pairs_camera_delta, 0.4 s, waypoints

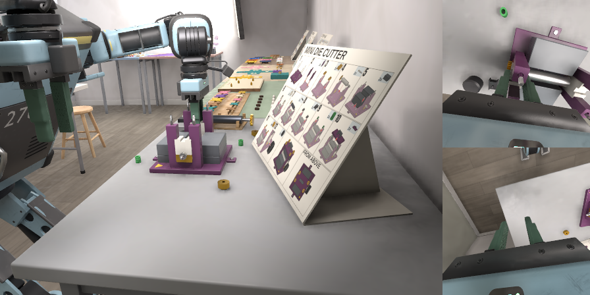R -237 -27 487, 5 95 32, 18 -33 93, 37. L -61 -64 902, 5 94 33, -17 33 -93, 26. Base. Camera 311, -4 -94 -33

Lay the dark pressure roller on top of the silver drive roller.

R: position x=+0 y=+0 z=+0 | L: position x=+0 y=-3 z=-1 grip=+11
